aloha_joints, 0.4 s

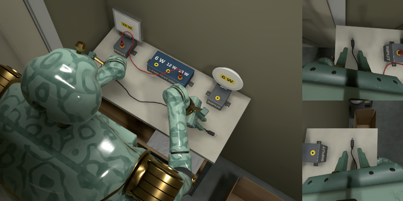R joints 17 9 -34 97 42 -149 -19, 402 -227 940, 15 -55 -82, -97 -25 0, 29. L joints 9 5 -25 102 30 -146 -28, 378 248 940, 11 56 -82, 98 -19 0, 29. Torso joints 483. Base. Camera -103 -314 2166, 36 23 -91, 54 -84 0
[0.163, 0.084, -0.440, 1.774, 0.523, -2.557, -0.483, 0.26, 0.290, 0.156, -0.594, 1.695, 0.732, -2.607, -0.335, 0.26, 0.483, 0.000, 0.000, 0.000]

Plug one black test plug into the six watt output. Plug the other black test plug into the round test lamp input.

[0.186, 0.097, -0.419, 1.696, 0.515, -2.504, -0.454, 0.26, 0.315, 0.172, -0.589, 1.613, 0.720, -2.539, -0.313, 0.26, 0.483, 0.000, 0.000, 0.000]
